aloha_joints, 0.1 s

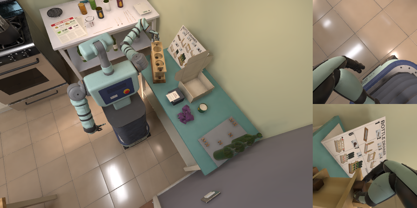R joints 77 7 85 79 -85 -109 64, 363 -551 999, -58 10 -81, -36 -92 15, 10, tips 13 24 104, 13 55 105, 6 38 53. L joints -29 13 -4 63 64 -35 59, 33 268 468, 15 -77 -62, -1 -63 78, 81, tips 13 10 103, 18 -89 104, 3 -90 105. Torso joints 253. Base. Camera -629 60 2036, 36 -25 -90, -49 -87 4
[-0.504, 0.221, -0.075, 1.098, 1.113, -0.610, 1.031, 1.00, 0.013, 0.010, 0.103, 0.018, -0.089, 0.104, 0.003, -0.090, 0.105, 1.352, 0.121, 1.480, 1.380, -1.477, -1.895, 1.122, 0.12, 0.013, 0.024, 0.104, 0.013, 0.055, 0.105, 0.006, 0.038, 0.053, 0.253, 0.000, 0.000, 0.000]

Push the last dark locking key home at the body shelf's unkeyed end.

[-0.504, 0.221, -0.075, 1.098, 1.113, -0.610, 1.032, 1.00, 0.013, 0.010, 0.103, 0.018, -0.089, 0.104, 0.003, -0.089, 0.105, 1.352, 0.121, 1.480, 1.380, -1.477, -1.894, 1.122, 0.14, 0.013, 0.023, 0.104, 0.013, 0.057, 0.105, 0.006, 0.038, 0.053, 0.253, 0.000, 0.000, 0.000]
